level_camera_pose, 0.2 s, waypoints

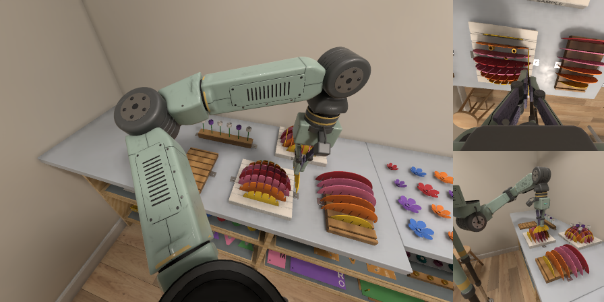R 199 364 320, 0 100 0, 98 0 -19, 1. Base. Camera 514, 0 70 72, 100 0 0
R550591330500600500598500481001 B500500500

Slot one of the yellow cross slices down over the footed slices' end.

R547596332500600500596500472000
